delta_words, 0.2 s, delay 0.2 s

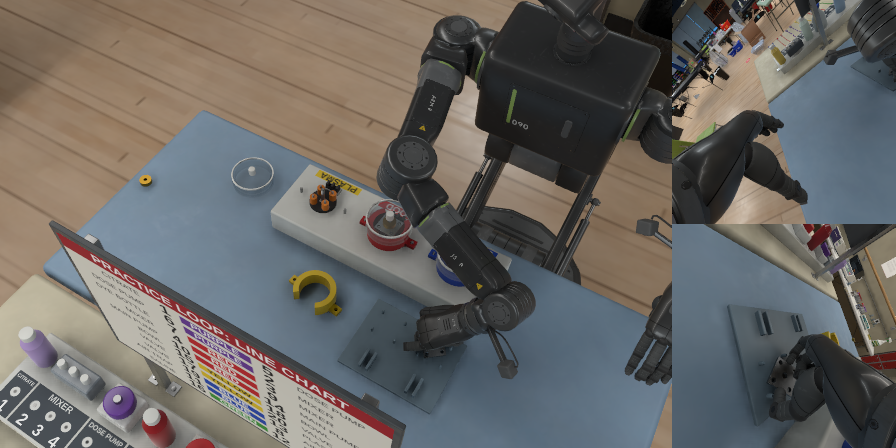R 188 1189 568, -2 97 25, -99 1 -14, 24, tips 16 19 107, 17 74 107, 7 43 69, -10 40 61, -21 40 55. L 517 1021 493, 0 100 0, 53 0 85, 96, tips 15 12 123, 21 -106 124, 4 -106 125, -13 -107 122, -28 -104 102. Base. Camera 1200, 0 81 59, 100 0 0

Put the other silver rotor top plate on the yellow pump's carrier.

R up 6 away 1 close 15t500505499i501495499m500500496r500501496l500501497 L right 0 B500500500
